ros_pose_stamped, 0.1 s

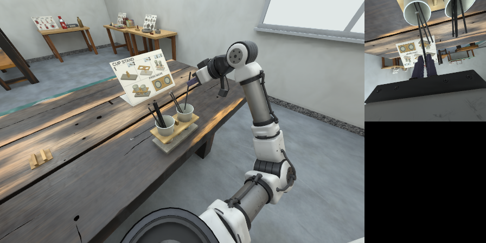R 742 -163 306, 63 45 -63, -59 81 -1, 9. Base. Camera 251 -18 564, 71 -15 -68, -21 -98 0
pose: {position: {x: 0.7422, y: -0.1629, z: 0.3060}, orientation: {x: -0.281, y: 0.859, z: 0.128, w: 0.408}}
gripper: {position: 0.0088}
base: {forward: 0.0000, left: 0.0000, turn_left: 0.000}

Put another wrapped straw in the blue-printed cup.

pose: {position: {x: 0.7547, y: -0.1547, z: 0.2649}, orientation: {x: -0.282, y: 0.880, z: 0.115, w: 0.365}}
gripper: {position: 0.0000}
base: {forward: 0.0001, left: 0.0000, turn_left: 0.000}
